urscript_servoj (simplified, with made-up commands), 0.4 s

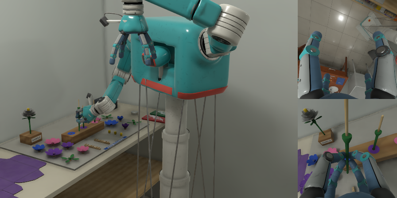R joints -8 42 -43 112 -31 -103 -95, 267 -462 946, 32 -81 -49, -61 22 -76, 11, tips 0 -11 123, 11 0 122, 0 13 122, -12 0 122. L joints 89 72 -55 99 -71 111 -38, 424 313 1393, 0 0 -100, 0 -100 0, 126, tips 0 73 123, 73 0 123, 0 -73 123, -73 0 123. Torso joints 672. Base. Camera 1009 1225 1590, -55 -78 -29, -82 57 0
right: servoj([-0.1423, 0.7254, -0.7449, 1.9548, -0.5422, -1.8023, -1.6622])
right: rq_move(233)
right: set_thumb([0.000, -0.011, 0.123])
right: set_index([0.011, 0.000, 0.122])
right: set_middle([0.000, 0.013, 0.122])
right: set_ring([-0.012, 0.000, 0.122])
left: servoj([1.5568, 1.2634, -0.9545, 1.7333, -1.2444, 1.9417, -0.6662])
left: rq_move(0)
left: set_thumb([0.000, 0.073, 0.123])
left: set_index([0.073, 0.000, 0.123])
left: set_middle([0.000, -0.073, 0.123])
left: set_ring([-0.073, 0.000, 0.123])
set_torso([0.672])
set_base([0.000, 0.000, 0.0000])

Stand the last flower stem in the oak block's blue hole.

right: servoj([-0.0889, 0.7896, -0.8708, 1.8242, -0.6728, -1.7368, -1.7375])
right: rq_move(237)
right: set_thumb([0.000, -0.011, 0.122])
right: set_index([0.010, 0.000, 0.122])
right: set_middle([0.000, 0.011, 0.121])
right: set_ring([-0.010, 0.000, 0.122])
set_base([0.000, 0.000, 0.0005])
